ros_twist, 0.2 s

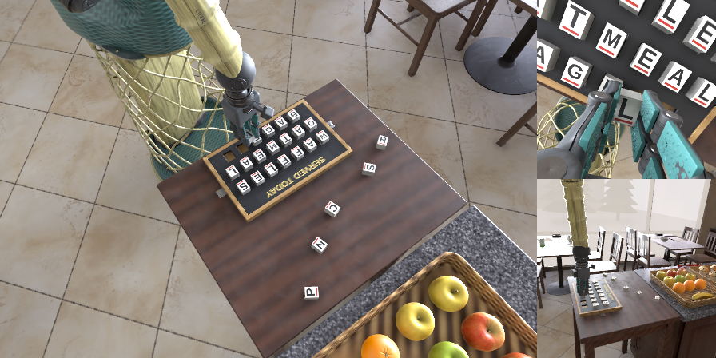R 534 -196 948, 1 0 -100, -12 -99 0, 23. Base. Camera 950 -596 1768, -31 35 -89, 80 60 -4

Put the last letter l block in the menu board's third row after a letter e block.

twist: {linear: {x: -0.031, y: -0.062, z: -0.047}, angular: {x: 0.00, y: 0.00, z: -0.72}}
gripper: {position: 0.015}
cmd_vel: {linear: {x: 0.000, y: 0.000}, angular: {z: 0.00}}
